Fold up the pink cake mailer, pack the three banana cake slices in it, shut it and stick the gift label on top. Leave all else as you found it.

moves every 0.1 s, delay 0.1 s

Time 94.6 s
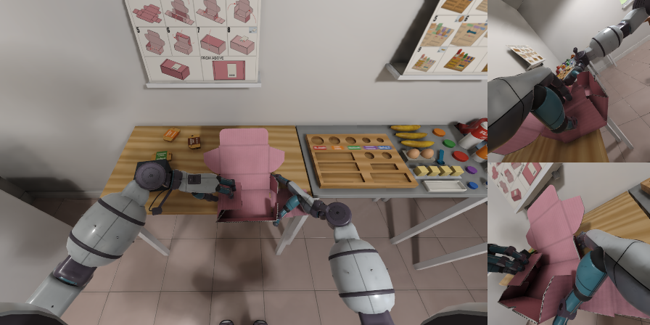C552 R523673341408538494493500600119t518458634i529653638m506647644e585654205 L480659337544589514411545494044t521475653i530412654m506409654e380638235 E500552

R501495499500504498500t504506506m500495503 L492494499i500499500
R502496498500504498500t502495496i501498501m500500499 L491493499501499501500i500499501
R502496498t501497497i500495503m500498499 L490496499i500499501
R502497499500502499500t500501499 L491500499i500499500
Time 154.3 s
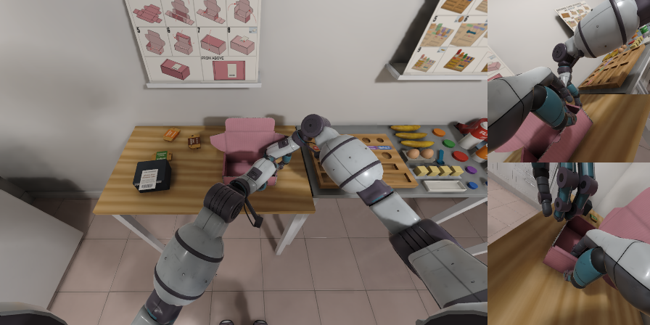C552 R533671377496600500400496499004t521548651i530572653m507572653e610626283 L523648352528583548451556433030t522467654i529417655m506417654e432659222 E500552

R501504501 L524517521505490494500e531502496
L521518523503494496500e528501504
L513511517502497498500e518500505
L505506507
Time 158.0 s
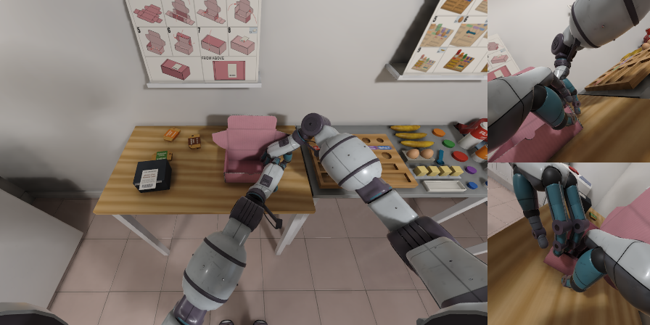C552 R534672379497600500400497499026t521535653i530581655m505581655e610626284 L532660361529574561467567434031t522467654i529417655m506415655e444659219 E500552

Rt500497500i500503500m500503500 L500502501t500503500i500497500m500512497
Rt500493500i500507500m500507500 L500481499t500506500i500494500m501507498
Rt500491500i500510500m500510500 L494463498t500509500i500491500m501503497e489500515
Rt500489500i500511500m500511500 L481453497t500510500i500490500m500489500e465497526
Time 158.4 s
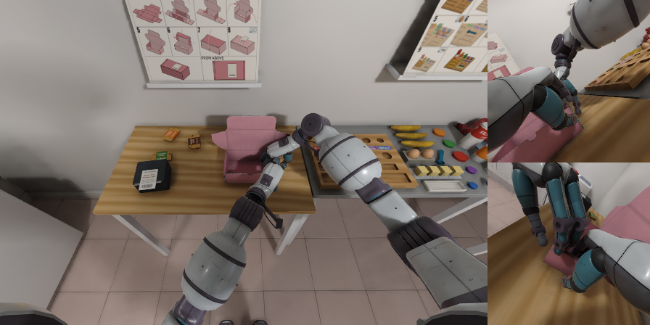C552 R533672378497600500400497499032t521532653i530584655m505584655e610626284 L532658360528576559466566432032t522470654i530414655m506422653e444659219 E500552

R499488497t500489500i500511500m500511500 L466464497497499500500t500511500i500489500m500484502e444493530
R498468494t500489500i500510500m500510500 L453481501495496500500t500511500i500489500m500482502e446492521
R499456495498503501500t500489500i500510500m500510500 L446493505493494501500t500512500i500489500m500482501e459492509
R502464495495509503500t501489500i500511500m501511500 L445500505491493501500t500512500i500489500m500484500e470494501
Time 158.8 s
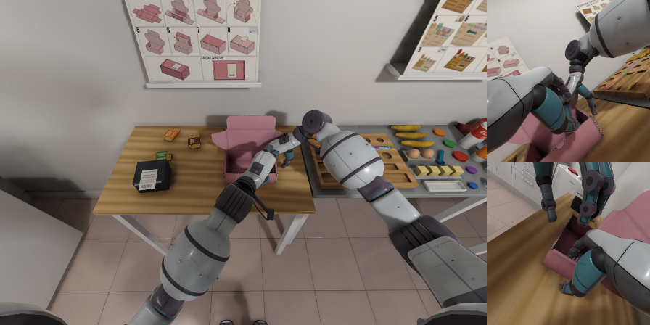C552 R533666378497600501400497499060t521518653i530598655m505598655e611624284 L520643360527577557468563429060t521483654i530400655m506406655e427658228 E500552

R503473497492514505500t501489500i500511500m501511500 L446500505490492501500t500511500i500489500m500486500e475494500
R503479497490517505500t500489500i500511500m500511500 L446501505490491501500t500511500i500489500m500488500e477494500
R505480498490518505500t500489500i500510500m500511500 L445500506491491502500t500511500i500490500m500489500e477493502
R507483496491517505500t500489500i500510500m500511500 L444501506491491502500t500511499i500490499m500489499e477493503
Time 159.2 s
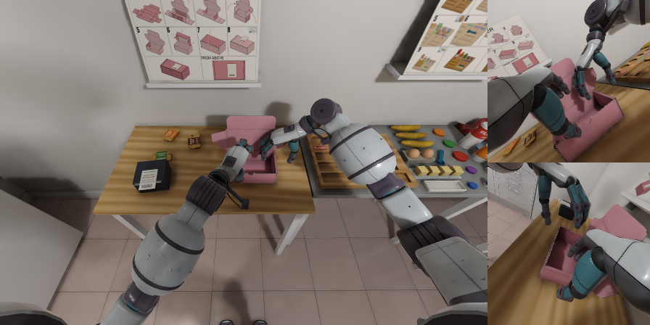C552 R533653377491599493402492517087t521504653i530612655m506612655e614623283 L497642362521584549476553419092t521498654i530386655m506386655e415655229 E500552

R511485495491517505500t500490500i500510500m500510500 L445500505490491502500t500510499i500495500m500490500e478493504
R514487494491517505500t500490499i500510499m500510500 L445499505490491502500i500496500e478492505
R518491493491517505500t500493498 L445500506491491502500i500496500m500497500e478491506
R520495493491518505500 L445501506491491502500e477491507
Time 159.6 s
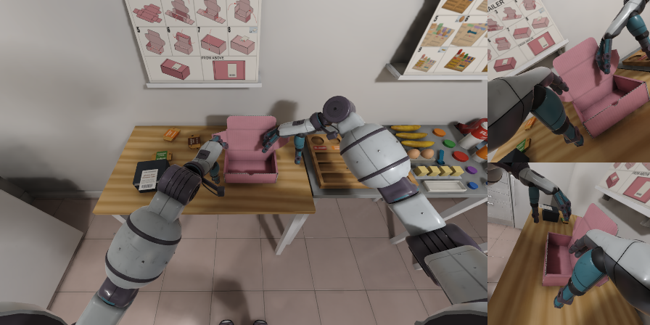C552 R537645374481597483409490541116t521490653i530627654m506626655e618623278 L475642363514591540485542410116t521511653i530376655m506373655e406652230 E500552

R521498493491518506500 L446501511491491502500e479490512
R522501493491517506500 L449499518490491502500
R523503493491517505500 L456500530490491502500
R522505493491517505500 L467500542491491502500
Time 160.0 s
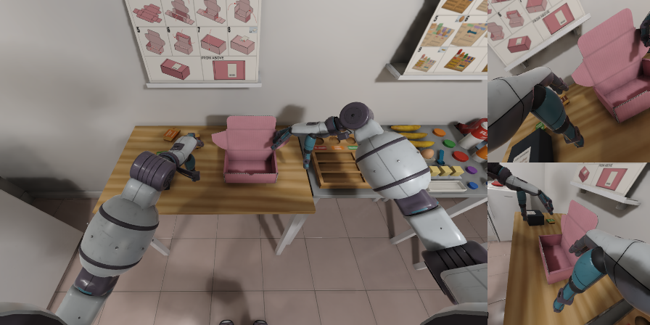C552 R545643371469592478424490564119t521486651i530627654m506629655e624624269 L452643367508595530496530405118t521511652i530374655m506373655e397648235 E500552

R523505493491517505500 L477501551491491502500
R522504493491517505500 L484499555491491502500
R522504492491517505500 L487500556491491502500
R523504492491517505500 L487500557491491502500
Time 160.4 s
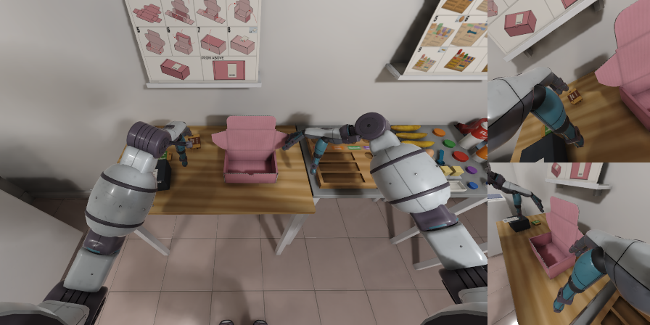C552 R554644368457587475442494581119t521486651i530627654m506629655e629625258 L441643385504598517508517402118t521511652i530374655m506373654e399644255 E500552

R518503494493514504500 L490504556491491502500
R509502497 L493509554492491502500
L498522546494493502500
L500538535496495501500
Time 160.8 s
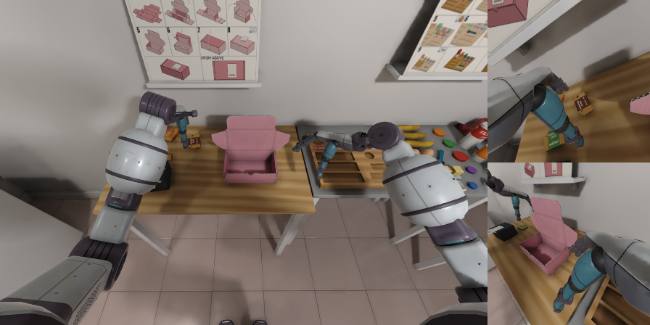C552 R560645366448582476458500591119t521486651i530627654m506629655e632625250 L436644408501600504520504402118t521511653i530374655m506373654e407637280 E500552

L502548527
L501547527
L501534523502500501500
L501519512
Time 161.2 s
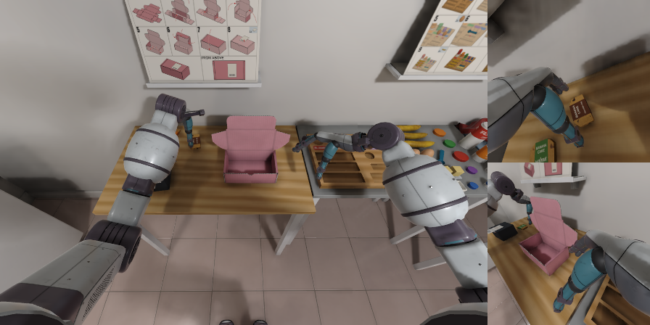C552 R560645366448582476458500591119t521486651i530627654m506629655e632625250 L436660420501600499524499403118t521511653i530374655m506372654e414635287 E500552

L502507503
hold
hold
hold
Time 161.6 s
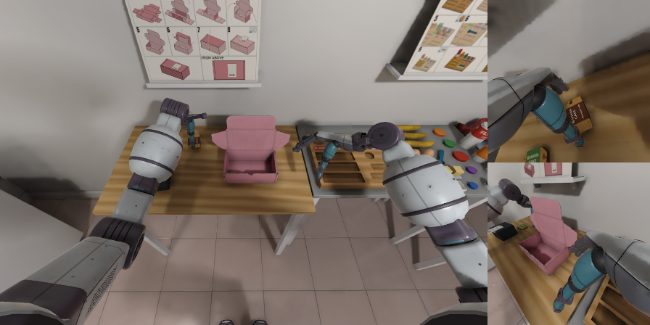C552 R560645366448582476458500591119t521486651i530627654m506629655e632625250 L436665424500600500524500403118t521511653i530374655m506373654e416635288 E500552

R500500500
R500500499
R500500498
hold
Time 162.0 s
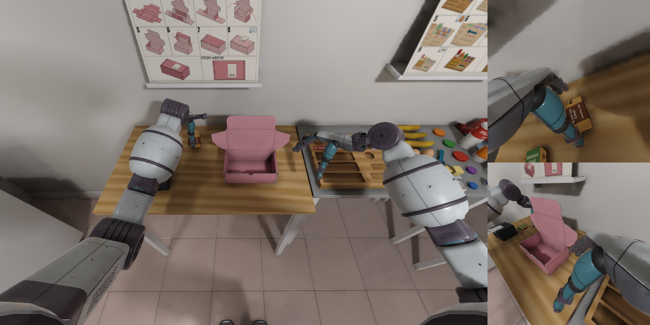C552 R560645366448582476458500591119t521486651i530627654m506629655e632625250 L436665423500600500524500403118t521511653i530374655m506373654e416635288 E500552

L500500500
hold
L501501500
L503507499500503500500e495500498
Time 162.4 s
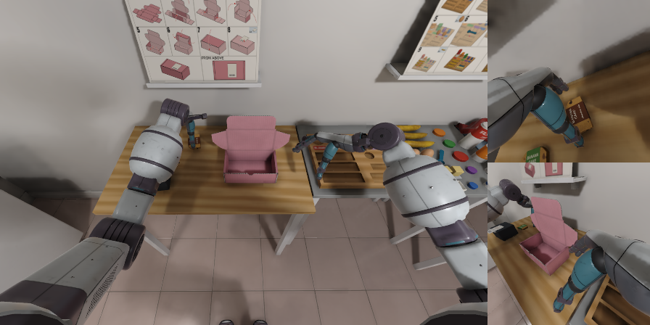C552 R560645365448582476458500591119t521486651i530627654m506629655e632625249 L436665424500600500524500403118t521511653i530374655m506373654e416635288 E500552

L504514497500505500500
L502520497500504500500
L501519499
L500513500500501500500
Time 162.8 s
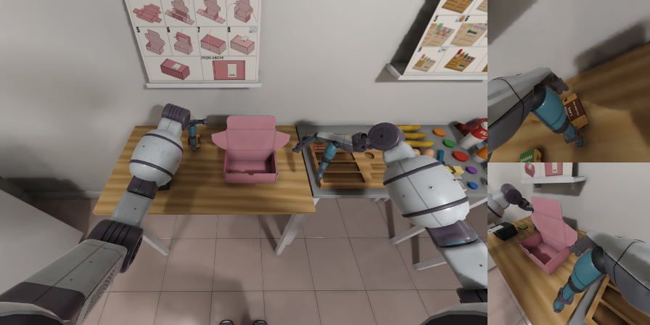C552 R560645365448582476458500591119t521486651i530627654m506629655e632625249 L438671423500600500520500402118t521511653i530374655m506373654e415635287 E500552

hold
hold
Lt500496501i500499500m500502500
Lt500493501i500503500m500506500
Lt500490501i500506500m500509500
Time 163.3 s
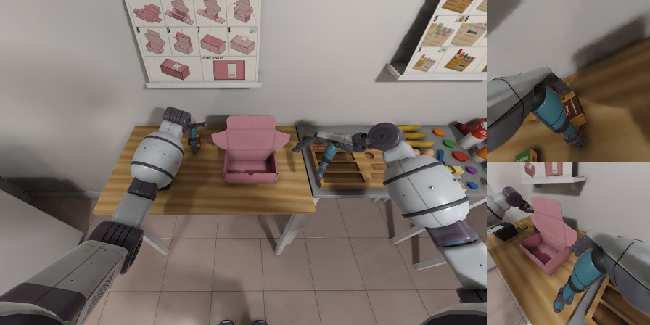C552 R560645365448582476458500591119t521486651i530627654m506629655e632625249 L438673423500600501519501402117t521511653i530374655m506373654e415636286 E500552

Lt500489500i500509500m500511500
Lt500490499i500509499m500511500
Lt500491499i500510499m500511500
Lt500496500i500510500m500511500
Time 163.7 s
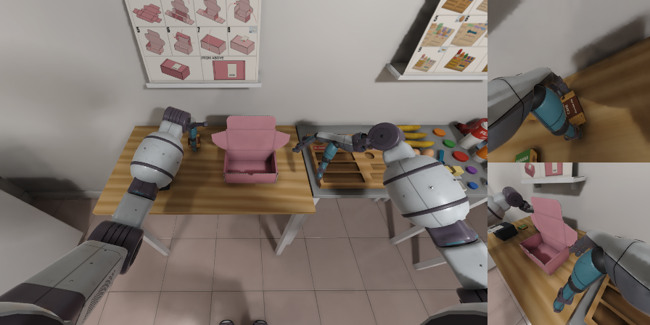C552 R560645365448582476458500591119t521486651i530627654m506629655e632625249 L438673423500600501519501402092t522497653i530385655m506385654e415636286 E500552

Li500500501m500501500
Lt500488501i500501501
Lt500481501i500504501m500501500
Lt500484500i500508500m500504500
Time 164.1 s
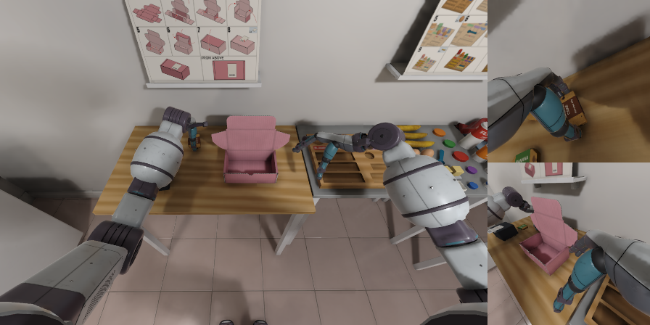C552 R560645365448582476458500591119t521486651i530627654m506629655e632625249 L438673423500600501519501402089t522496653i530387655m506387654e415636286 E500552

Li500509500m500506500
hold
hold
hold
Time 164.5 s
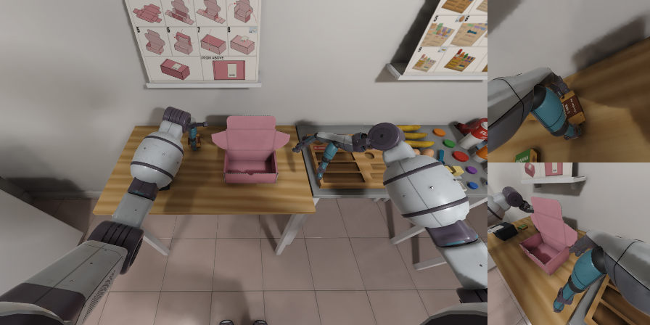C552 R560645365448582476458500591119t521486651i530627654m506629655e632625249 L438673423500600501519501402088t521494653i530387655m505386654e415636286 E500552

hold
L500479493
L500459486
L500446482500502500500
L500450480499505500500
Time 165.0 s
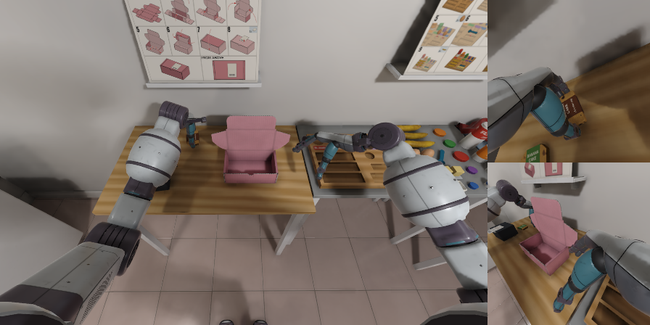C552 R560645365448582476458500591119t521486651i530627654m506629655e632625249 L438662419500600501519501402088t521495653i530387655m505386654e413636285 E500552

L500454482499511500500
L499460484500516500500
L501472478500519500500
L503485470499520500500
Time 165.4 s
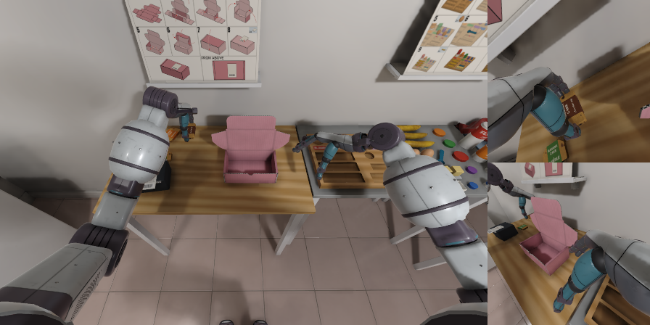C552 R560645365448582476458500591119t521486651i530627654m506629655e632625249 L438645412499600502502502400088t521495653i530387655m505386654e406634284 E500552

L506494462499521500500
L507498459500521499500
L508499459500520499500
L508500459499520499500
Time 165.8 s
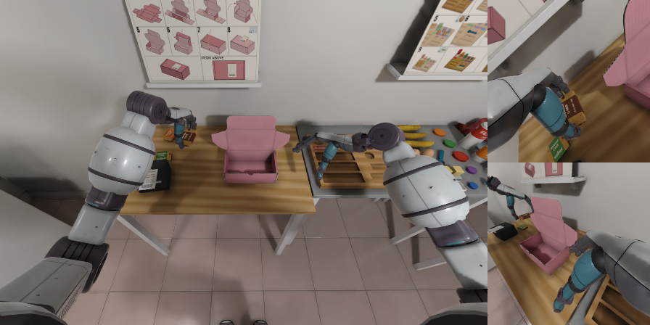C552 R560645365448582476458500591119t521486651i530627654m506629655e632625249 L440643397499600503474502404088t521495653i530387655m505386654e396634275 E500552

L508500459499520500500
L508501459499520500500
L509500459499520499500
L513499460499521499500
